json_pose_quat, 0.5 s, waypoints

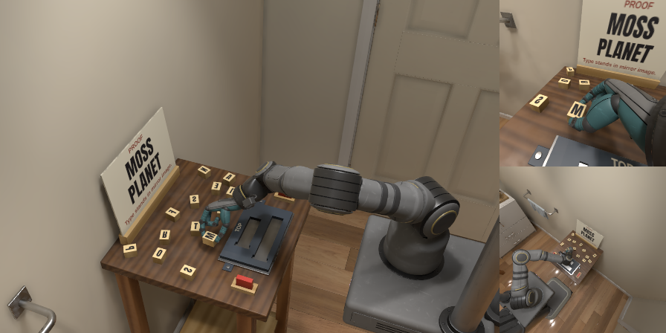R 540 81 51, 6 62 -78, 99 -11 -1, 16, tips 13 19 104, 13 58 105, 5 37 56. Base. Camera 158 845 1021, 26 -71 -66, -94 -35 1
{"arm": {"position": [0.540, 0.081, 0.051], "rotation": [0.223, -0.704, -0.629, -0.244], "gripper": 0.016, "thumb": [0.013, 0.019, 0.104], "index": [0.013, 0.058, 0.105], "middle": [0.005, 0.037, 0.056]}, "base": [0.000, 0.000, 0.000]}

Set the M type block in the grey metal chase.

{"arm": {"position": [0.479, -0.016, 0.068], "rotation": [0.276, -0.686, -0.646, -0.189], "gripper": 0.001, "thumb": [0.014, 0.035, 0.100], "index": [0.015, 0.042, 0.101], "middle": [0.005, 0.038, 0.053]}}
